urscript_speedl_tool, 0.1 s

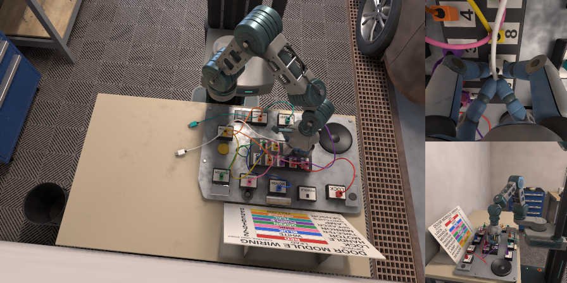R 309 1005 387, 0 100 -2, 76 1 64, 12, tips 0 -22 156, 22 0 155, 0 9 150, -9 0 150. Base. Camera 1074, 1 93 38, 100 -1 0

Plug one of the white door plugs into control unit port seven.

speedl(in_tool([0.000, 0.000, 0.000, 0.00, 0.00, 0.00]), a=5)
rq_move(247)
set_thumb([0.000, -0.120, 0.050])
set_index([0.160, 0.000, 0.080])
set_middle([0.000, 0.080, 0.050])
set_ring([-0.080, 0.000, 0.050])
set_base([0.000, 0.000, 0.00])
